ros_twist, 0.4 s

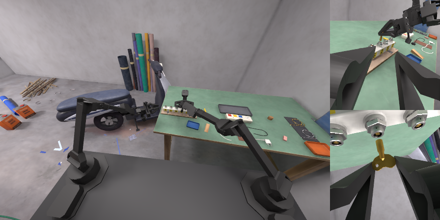R 644 -59 913, 81 4 -58, -5 100 0, 26. L 539 144 947, 45 -89 -6, -89 -45 0, 26. Camera -124 10 1514, 74 8 -66, 11 -99 0

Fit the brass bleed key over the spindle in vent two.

right_twist: {linear: {x: -0.001, y: 0.000, z: -0.007}, angular: {x: 0.00, y: 0.01, z: 0.00}}
right_gripper: {position: 0.023}
left_twist: {linear: {x: 0.000, y: 0.000, z: 0.000}, angular: {x: 0.00, y: 0.00, z: 0.00}}
left_gripper: {position: 0.026}
